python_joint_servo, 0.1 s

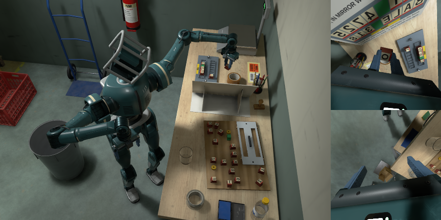R joints 131 53 -103 115 -59 98 -118, 360 -210 346, 0 0 -100, 0 100 0, 110. L joints 55 122 -60 78 108 -93 57, 159 702 279, 0 0 -100, -100 -10 0, 25. Torso joints 498. Base. Camera 1109 -495 1560, -53 37 -76, 60 80 -3
right.servo_j([2.293, 0.918, -1.803, 2.016, -1.032, 1.703, -2.059])
right.gripper.move(0.110)
left.servo_j([0.956, 2.125, -1.045, 1.367, 1.879, -1.615, 1.002])
left.gripper.move(0.025)
torso.move(0.498)
base.move(0.000, 0.000, 0.000)

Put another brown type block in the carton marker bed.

left.servo_j([1.027, 2.182, -1.239, 1.388, 1.894, -1.502, 1.055])
left.gripper.move(0.000)
